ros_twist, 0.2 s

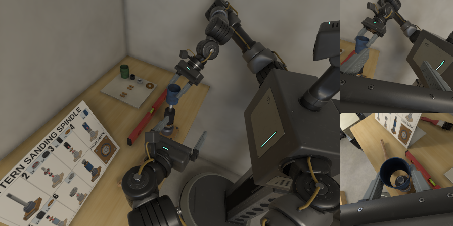R 482 -99 306, 47 53 -70, 75 -66 0, 53. L 431 150 400, -37 -93 -7, -92 36 14, 110. Camera 473 477 829, 1 -66 -75, -98 -15 11

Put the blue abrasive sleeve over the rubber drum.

right_twist: {linear: {x: 0.001, y: 0.003, z: 0.000}, angular: {x: 0.00, y: 0.00, z: 0.00}}
right_gripper: {position: 0.038}
left_twist: {linear: {x: 0.000, y: 0.000, z: 0.000}, angular: {x: 0.00, y: 0.00, z: 0.00}}
left_gripper: {position: 0.110}
